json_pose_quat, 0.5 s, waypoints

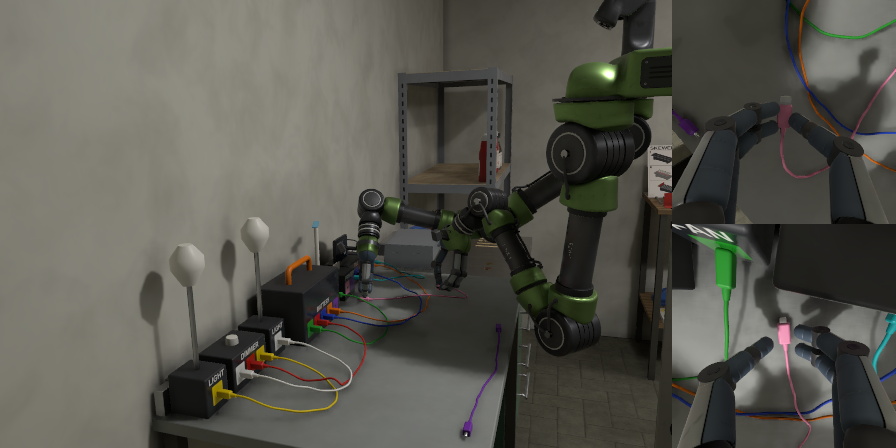R 655 121 35, 8 4 -100, 48 -88 0, 23, tips 0 -20 145, 12 19 147, -12 19 147. L 427 117 82, 17 31 -94, 88 -47 0, 9, tips 0 13 144, 12 -13 145, -12 -13 145. Base. Camera -102 1402 526, 54 -82 -20, -84 -54 -4
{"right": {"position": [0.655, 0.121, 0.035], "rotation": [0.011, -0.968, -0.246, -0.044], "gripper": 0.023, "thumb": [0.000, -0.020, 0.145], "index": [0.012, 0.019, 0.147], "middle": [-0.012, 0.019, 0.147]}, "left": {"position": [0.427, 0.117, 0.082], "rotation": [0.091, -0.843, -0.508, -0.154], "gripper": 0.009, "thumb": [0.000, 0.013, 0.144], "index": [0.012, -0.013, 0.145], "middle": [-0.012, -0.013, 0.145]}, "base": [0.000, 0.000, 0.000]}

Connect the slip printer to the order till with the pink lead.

{"right": {"position": [0.655, 0.120, 0.014], "rotation": [0.012, -0.968, -0.247, -0.047], "middle": [-0.012, 0.019, 0.146]}, "left": {"gripper": 0.000, "thumb": [0.000, -0.020, 0.123], "index": [0.012, 0.016, 0.129], "middle": [-0.012, 0.017, 0.128]}}
